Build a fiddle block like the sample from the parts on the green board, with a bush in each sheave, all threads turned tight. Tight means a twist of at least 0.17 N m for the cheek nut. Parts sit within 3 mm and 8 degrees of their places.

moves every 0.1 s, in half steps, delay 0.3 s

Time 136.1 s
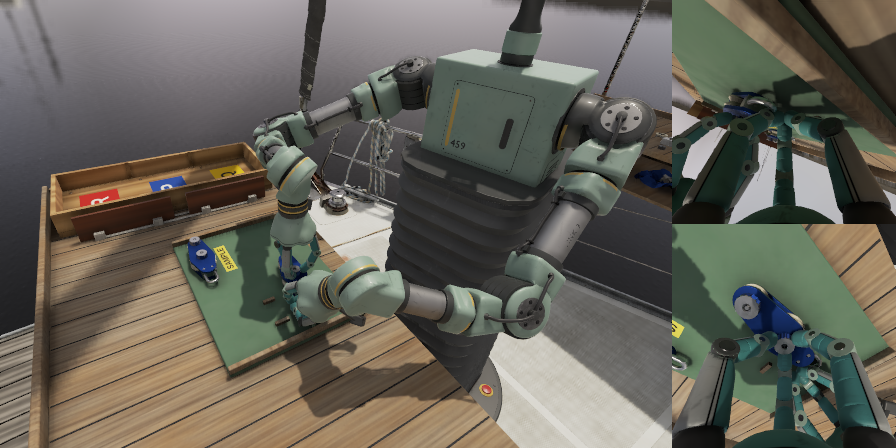C535 R487641407500600500557500418018t500483646i516509646m486509646e470594474 L489646387451571551507561421000t500508646i506497646m493497647e587620366

R504498499500580500500t501511495i488496495m515489491 Lm504503497
Rt501509497i491498497m512491494
Rt501510496i490497496m513490492
Rt501511495i488496495m515489491
Rt501513494i486494494m517488490
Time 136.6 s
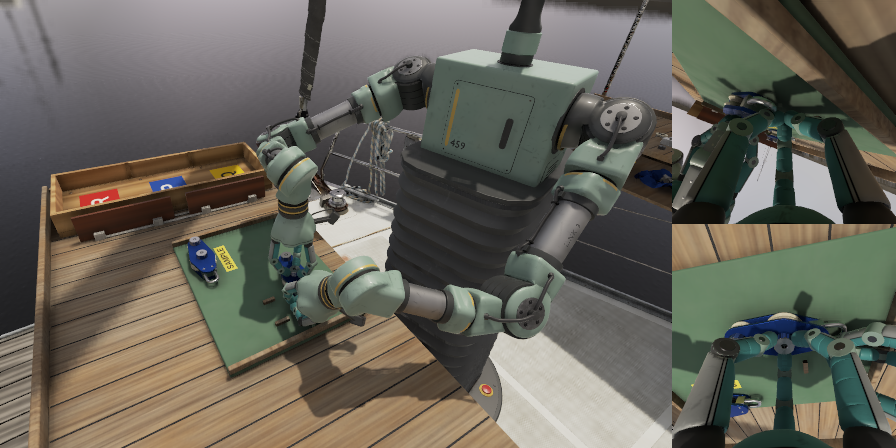C535 R487641407500600500486500401019t500483646i516510646m486509646e472598473 L489646387451571551507561421000t500508646i506497646m493497646e587620366

Rt501512494i488495494m515489490
R502500500500488500500t500505498i494498498m507495497e496490499
R502500500500470500500t500499500i501500500m500501500
R502498500500434500500t500498500i502501500m499501500e484464500
R504498499500396500500t500497500i503502500m498502500e478446499 Li497503498
R504498499500366500500t500497500i503502500m498502500
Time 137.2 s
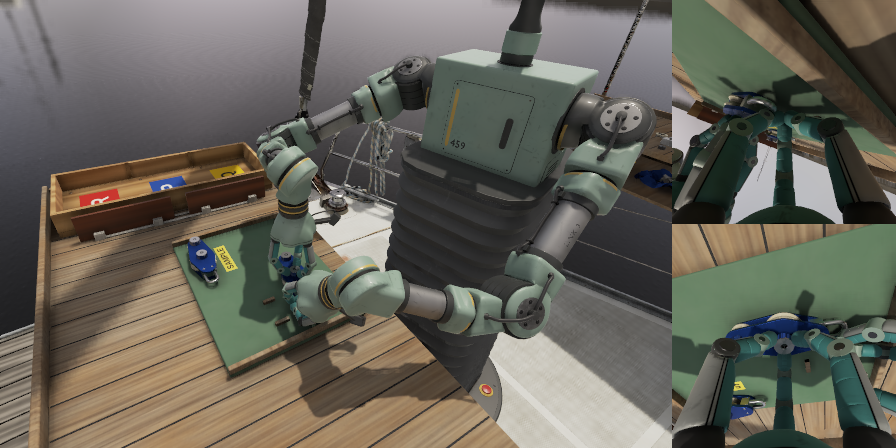C535 R487641407500600500486500401019t500483646i516510646m486509646e472598473 L489646387451571551506561421000t500508646i506497646m493497646e587620366

R504496499500348500500i501501500
R504496501500342500500m498501500
R502496502500340500500i500499500m498501500
R502496502500340500500t500499500i501500500
R502498502500340500500
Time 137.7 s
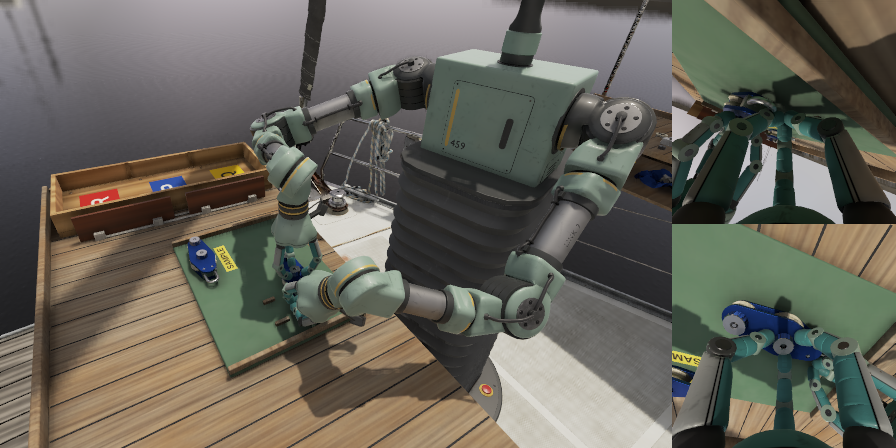C535 R487642406500600500557500418027t500478646i519512646m483511647e468587474 L489646387451571551507561421000t500508646i506497646m493497646e587620366

R502498500500338500500m499500500
R502498500500338500500
R502496500500338500500
R502496502500340500500
R504496501500340502500
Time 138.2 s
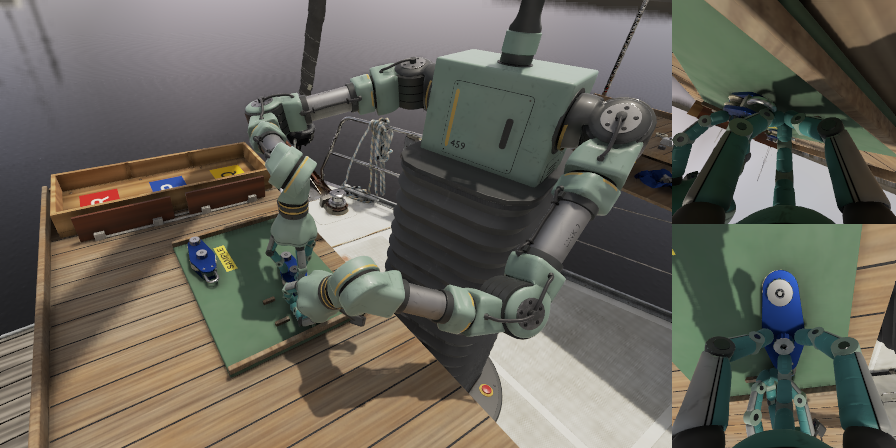C535 R487642406500600500600500509029t500477646i520512646m481512647e466578473 L489646387451571551507561421000t500508646i506497646m493497646e587620365

R504496501500340502500
R504496499500338500500
R502496500500338500500
R502496500500340500500
R502498500500342500500e500474488
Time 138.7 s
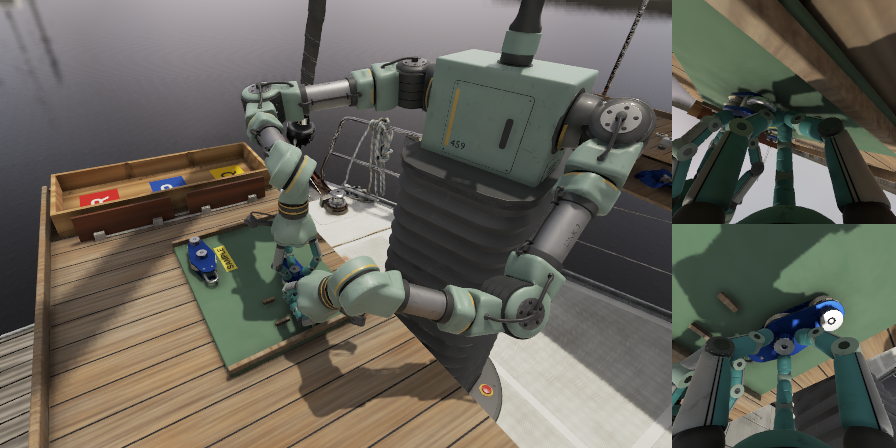C535 R487641407499600500541500591029t500477646i520512646m481512647e464570472 L489646387451571551507561421000t500508646i506497646m493497646e587620365

R504498499500342500500
R504498501500342500500
R502496502500340500500
R502496502500340500500
R502496500500340500500
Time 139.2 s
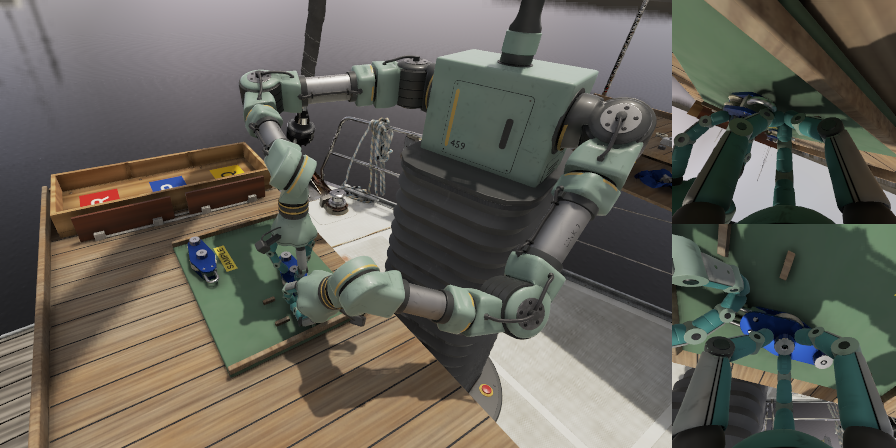C535 R487642406500600500441500581029t500477646i520512646m481512647e464564470 L489646387451571551507561421000t500508646i506497646m493497646e587620365

R502496500500340500500
R502496500500338500500
R502498502500338502500
R504498501500338502500
R504496501500338500500
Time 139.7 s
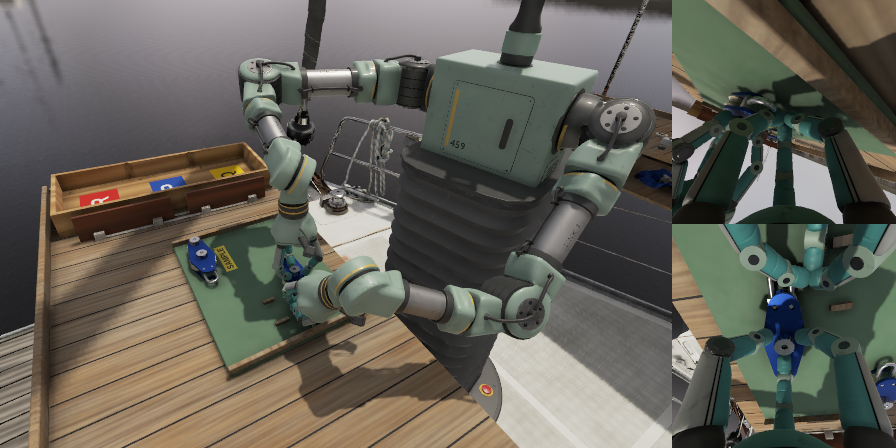C535 R487641406500600500401500488029t500477646i520512646m481512647e465557468 L489646387451571551506561421000t500508646i506497646m493497646e587620365

R504496499500368500500
R502496500500414500500
Lt500496499
hold
hold
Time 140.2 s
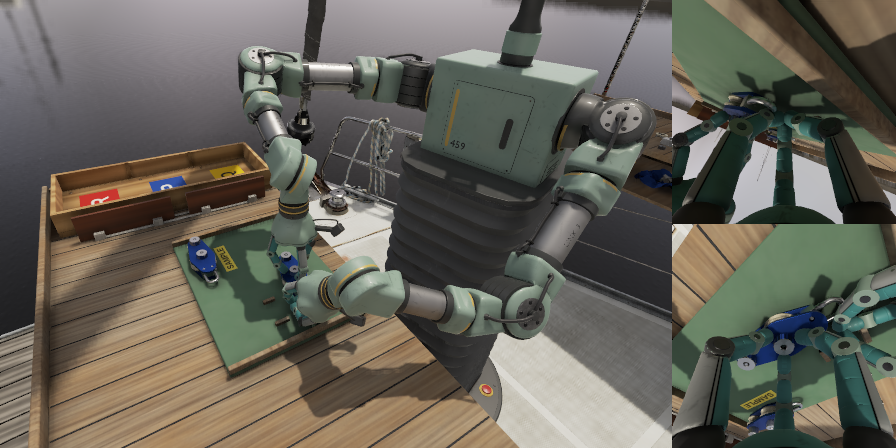C535 R487641406500600500457500410029t500477646i520512646m481512647e465552466 L489646387451571551507561421000t500508646i506497646m493497646e587620365

hold
Rt500501500m501499500
R504498499500504500500t500505500i497498500m504497500
R504498501500516500500
R504498501500556500500t500505500i497498500m505497500
R504496501500600500500t500499500i497498501m501499500
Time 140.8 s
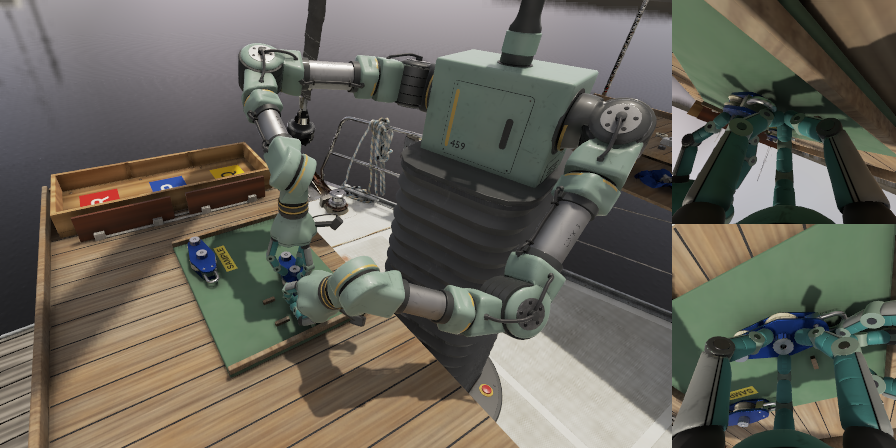C535 R487641406500600500467500405028t500479646i519511646m481511647e465552466 L489646387451571551507561421000t500508647i506496646m493497646e587620365

R504498499500636500500t500503499i497498499m504497498
R504498499500652500500t500508496i492495496m510493494
R502498500500660500500t500513494i487492492m516490491
R502496502500662500500t500511495i488495493m514490492 Lt500497498
R502496502500662500500t500511495i487495493m515489491
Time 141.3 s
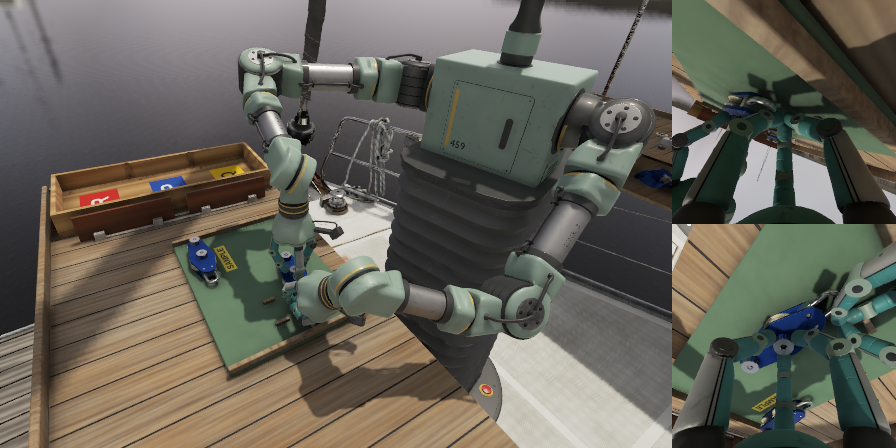C535 R488641406500600500420500440020t500482646i516508646m484510647e465555467 L489646387451571551506561421000t500508647i506496646m493497646e587620365

R504496501500662500500t500511495i486495493
R504496501500662500500m515488491
R504496501500664500500
R502496500500664502500
R502496500500664502500
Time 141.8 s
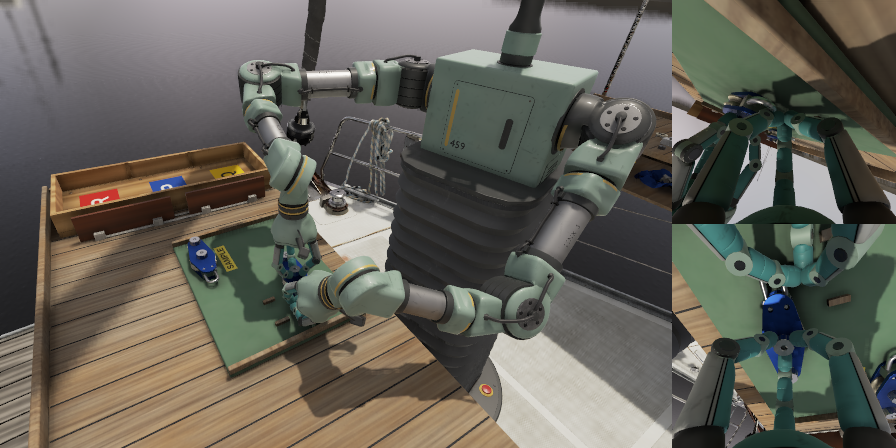C535 R487642406500600500409500541018t500483646i515507645m485510646e464561470 L489646387451571551507561421000t500508646i506496646m493497646e587620365

R502496500500662502500
R502496500500662500500
R504496499498662500500i486496493m515487490
R504496499498662500500
R504496499500662502500
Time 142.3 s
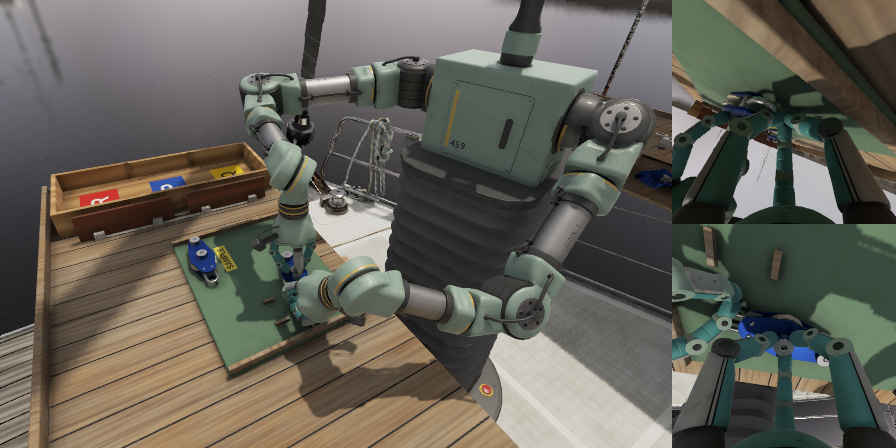C535 R487642407500600500493500600018t500483646i515507645m485510646e464569471 L489646387451571551507561421000t500508646i506496646m493497646e587620365

R504496499500662500500
R504496499500664500500
R502496500500664500500
R502494500500664500500
R502496500500662500500
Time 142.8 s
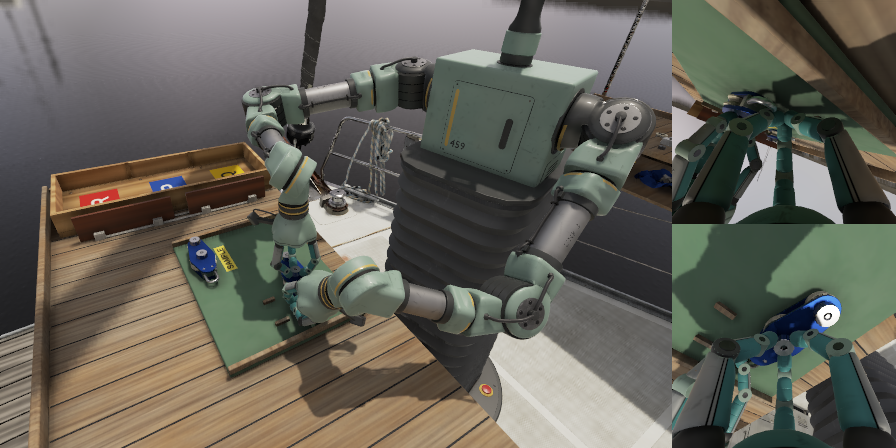C535 R488642407500600500584500554018t500483646i515508645m485510646e465577473 L489646387451571551506561421000t500508646i506497646m493497646e587620365

R504496499500662502500
R504496499500662502500
R504496499500662500500i486497493m515487490
R502496500500662500500 Lm505504498
R502494500500662500500
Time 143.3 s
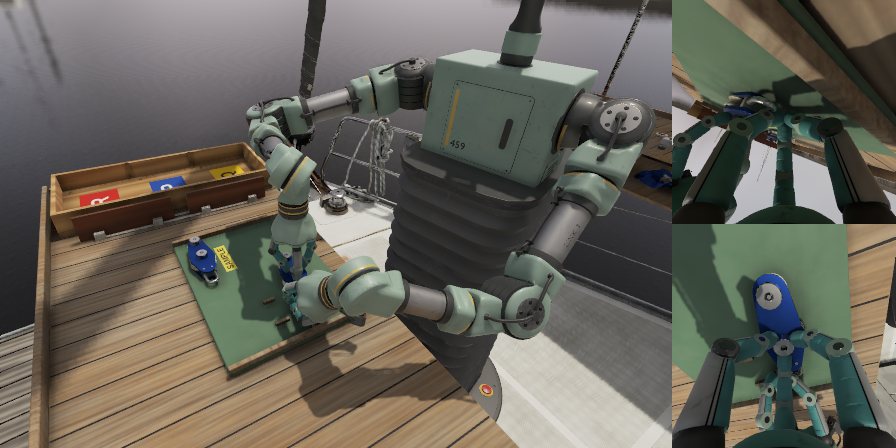C535 R487642407500600500593500462018t500483646i515508645m485509646e467583474 L489646387451571551507561421000t500508646i506497646m493497646e587620365

R502494502500656500500t500509496i489498495m513489492
R502496502500616500500t500511495i487497494m514488491
Rt500509496i489498496m513488492
Rt500508497i492500497m511490493
hold
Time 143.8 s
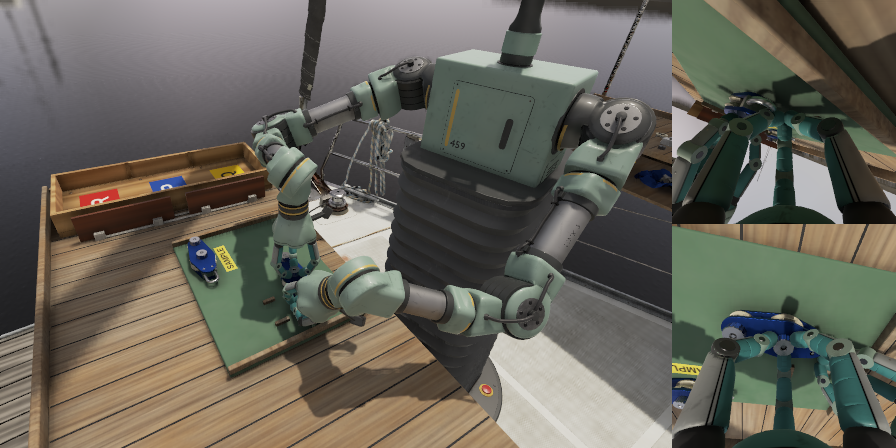C535 R487642406500600500505500400018t500483646i514508645m485509646e470593474 L489646387451571551507561421000t500508646i506497646m493497647e587620365

Ri491499496
Li497503498
Rt500506497i494499497m509492495 Lm504503497
R502496500500484502500t500502499i498500499m503497498
R502496500500462502500t500499500i501500500m499500500
R502496500500422502500t500498500i502501500m498501500
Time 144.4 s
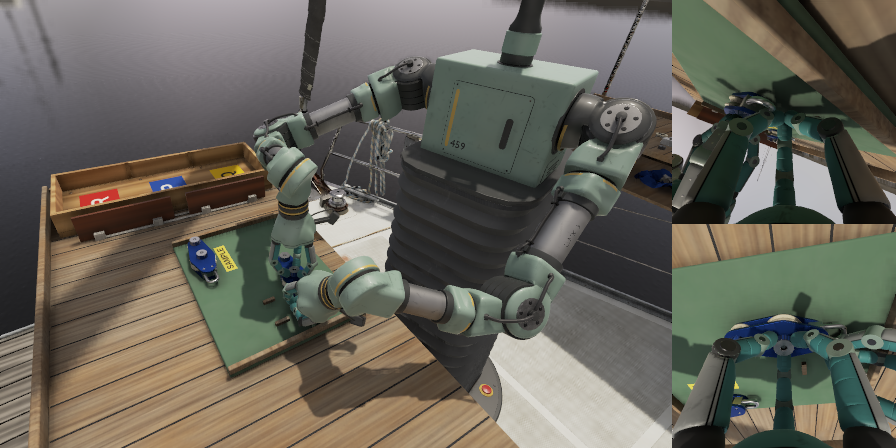C535 R487642406500600500493500400019t500483646i514509646m484509647e471594474 L489646387451571551506561421000t500508646i507497646m493497647e587620366

R502496500500386500500t500497500i503502500m498502500e484456498
R504496499500358500500m498502500
R504496499500346500500t500498500i501501500
R504496501500340500500t500498500i501500501
R502496502502338500500i501500501 Li496504498
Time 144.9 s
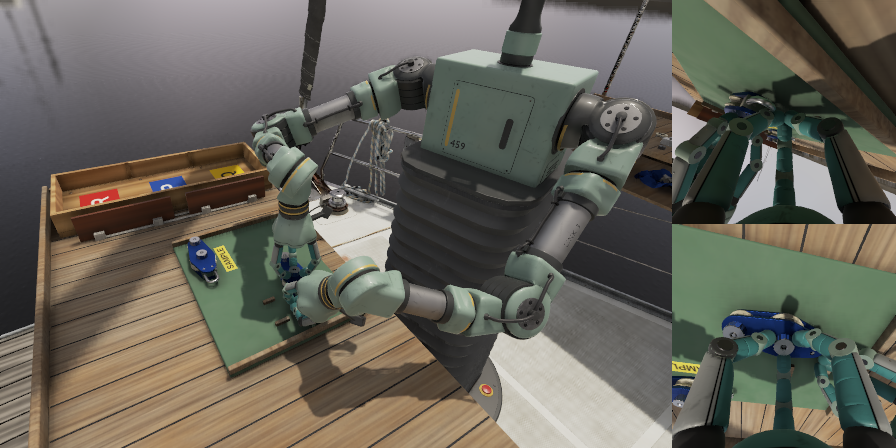C535 R487642406499600500542500409025t500480646i517511646m481511647e468589474 L489646387451571551506561421000t500508646i507497646m493497647e587620366

R502496502502338500500i502500501
R502496500502338500500
R502496500500338500500
R504496499500338500500
R504496501500338500500
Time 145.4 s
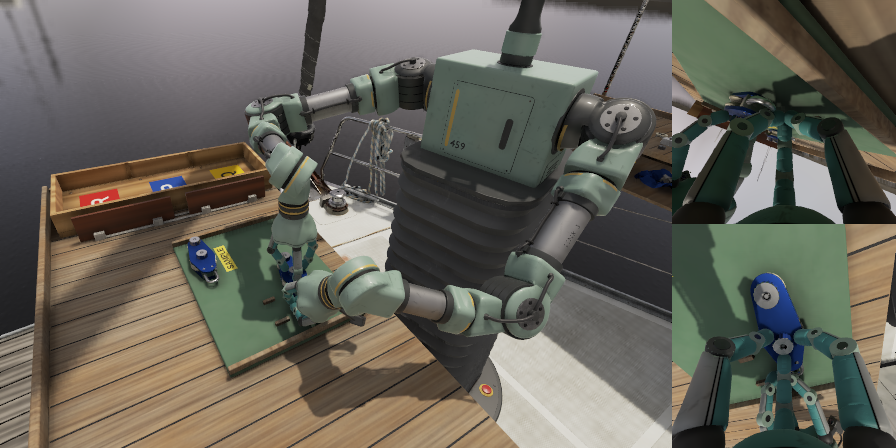C535 R487641406499600500598501481028t500478646i519511647m481512647e466581473 L489646387451571551506561421000t500508647i506497646m493497647e587620365

R504498501500338500500
R502498502500338500500
R502498500500338500500
R502496500500340500500
R504496499500342500500
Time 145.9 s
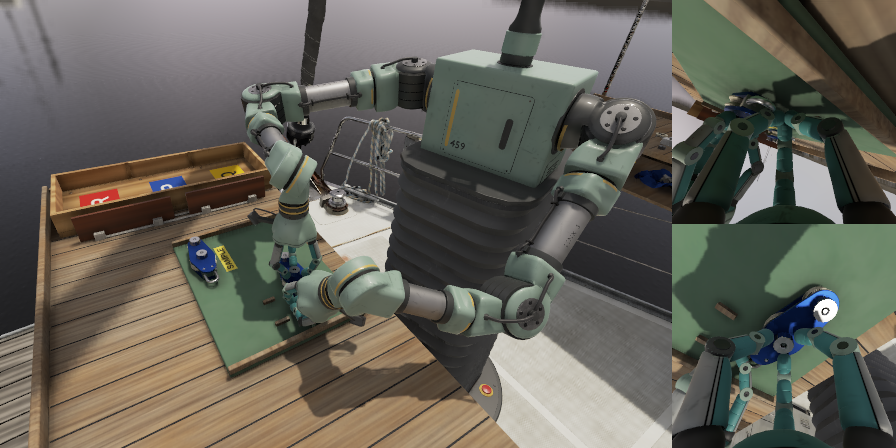C535 R487641406500600500564500577029t500478646i519511647m480512647e465573472 L489646387451571551506561421000t500508647i506497646m493497647e587620365

R504496499500342500500e500472488
R504496499500342500500
R502496500500340500500
R502496502500340500500
R502496502500338500500
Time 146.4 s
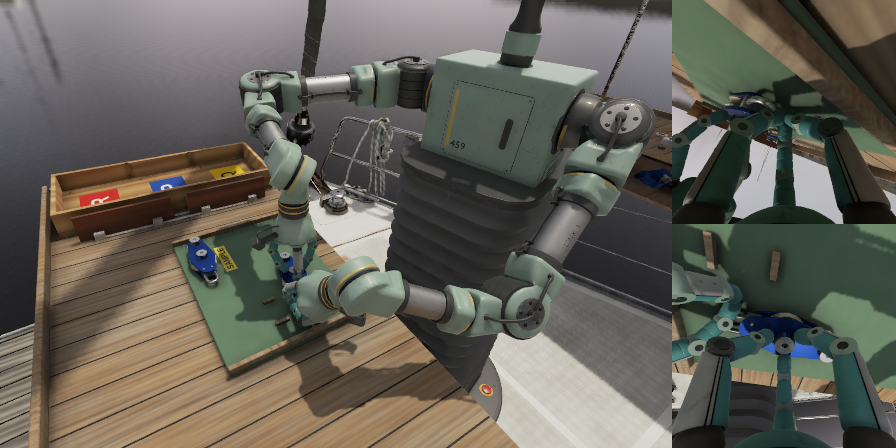C535 R488641406500600500455500589029t500478646i519511647m480512647e464565470 L489646387451571551506561421000t500508647i506497646m493497647e587620365

R502496502500338500500
R502498502500338502500
R502498500500338502500
R504498499500338500500
R504496499500338500500
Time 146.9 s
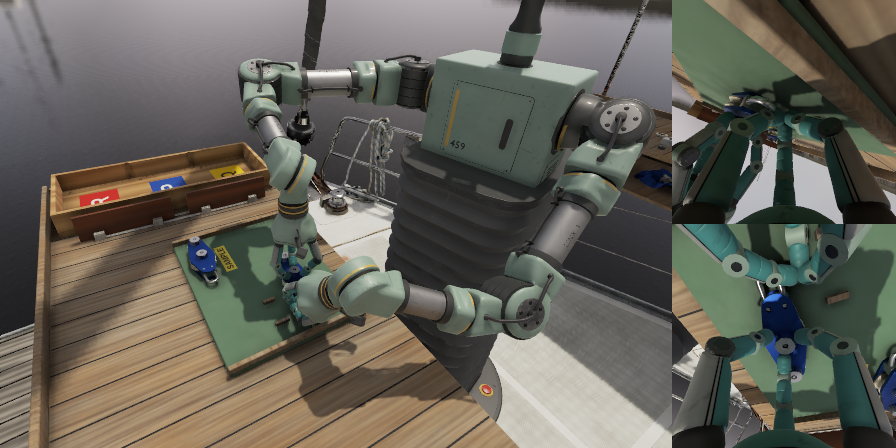C535 R487641406500600500400500504029t500478646i519511647m480512647e464558469 L489646387451571551506561421000t500508647i506497646m493497647e587620365

R502496500500338500500
R502496500500342500500
R502496502500380500500
R504496501500426500500
hold
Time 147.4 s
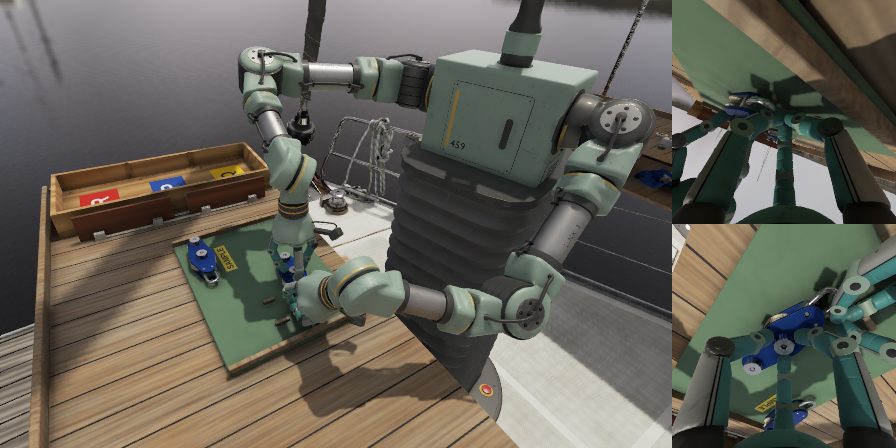C535 R487641406500600500448500415029t500478646i519511647m480512647e465552466 L489646387451571551506561421000t500508647i506497646m493497647e587620365

hold
R502498500 Li497503497
hold
hold
R504498499500506502500t500503500i497498500m503498500 Li497503498
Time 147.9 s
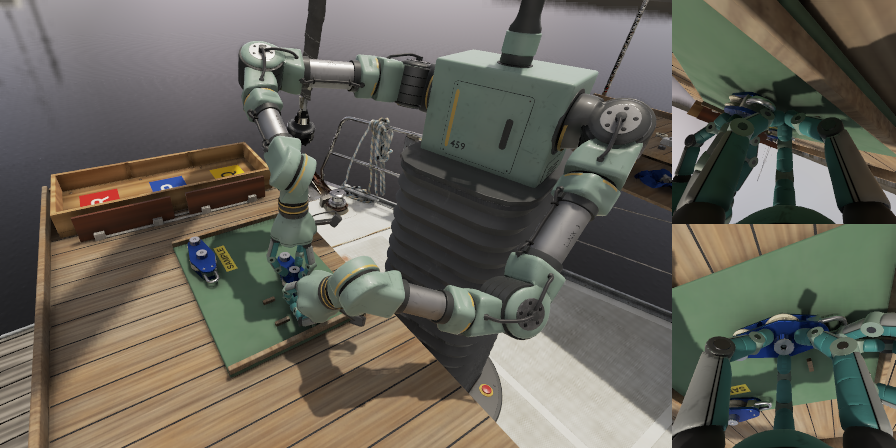C535 R487641406500600500478500402029t500478646i519511647m480512647e466550466 L489646387451571551506561421000t500508647i506497646m493497647e587620365

R504498501502516502500t500504500i495497500m505497500 Lt500497498
R504496501502556502500t500504500
R502496502500602500500t500501500i498499499m502499499
R502498502500638500500t500503498i495497497m506496496
R502498502498656500500t500507497i491495495m510492494
R504498501500662500500t500509496i489494494m512491493
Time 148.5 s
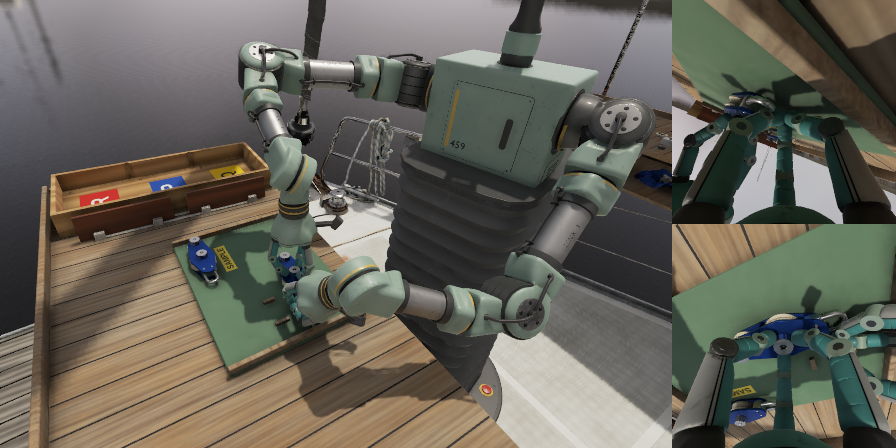C535 R487641406499600500457500410022t500481647i516509647m484511648e466551466 L489646387451571551506561421000t500509646i507497646m493497646e587620365

R504496499500666500500t500507497i489496495m510492495
R504496499500666500500t500508496i487496494m511491494
R502496502500666502500t500509496i486495493m513490493
R502496502500666502500t500510495i484495492m514489492 Li496503498
R502496502500666502500
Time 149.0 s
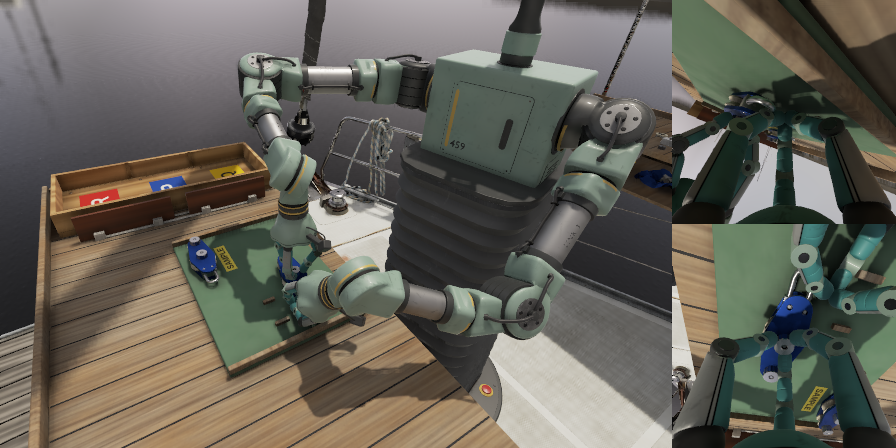C535 R487641406500600500400500492019t500483645i515507646m485510646e465557468 L489646387451571551506561421000t500509646i507497646m493498646e587620365

R504496501498666500500
R504496499498666502500
R504496499498666500500
R504496499500666500500
R502496500500666500500
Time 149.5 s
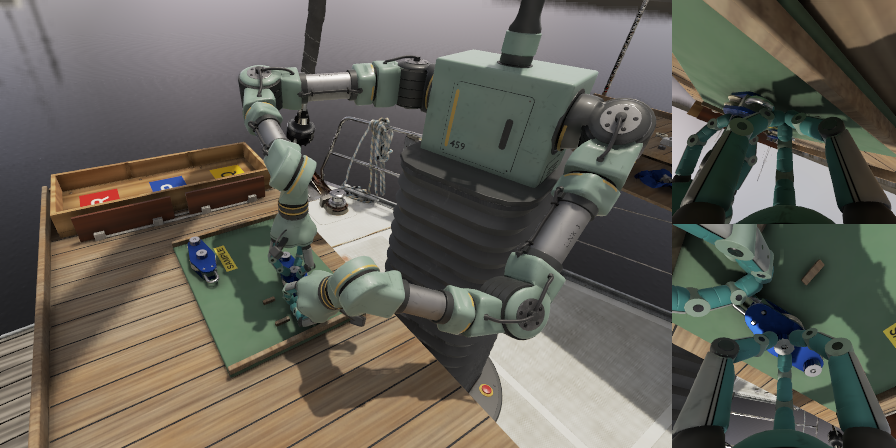C535 R487642406500600500447500585018t500483645i515507646m485510646e464564470 L489646387451571551506561421000t500509646i507497646m493498646e587620365

R502496500500666502500
R502496500500666502500
R504496499500666502500i484496492
R504496499498664502500
R504496499498664500500
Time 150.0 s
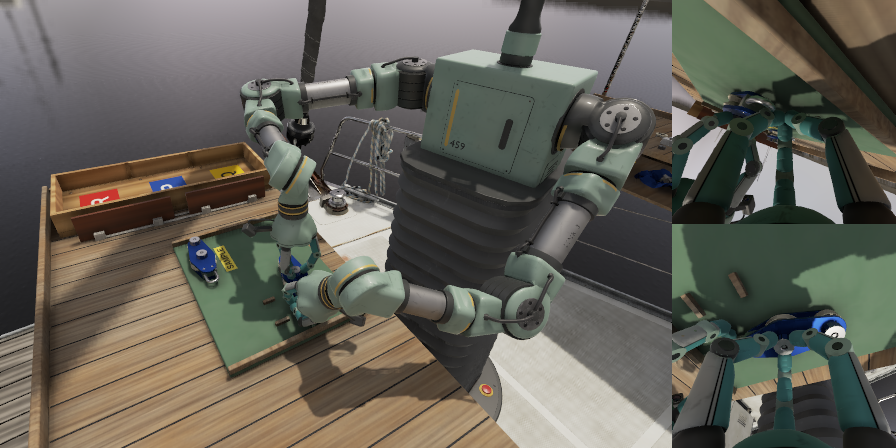C535 R487642406500600500551500586018t500483645i515507646m485510646e465572472 L489646387451571551506561421000t500509646i507497646m493498646e587620365

R502496500498664500500
R502496500500666500500 Li496504498
R502496500500666500500
R504496499500666500500i484497492m514488491
R504496499500666502500
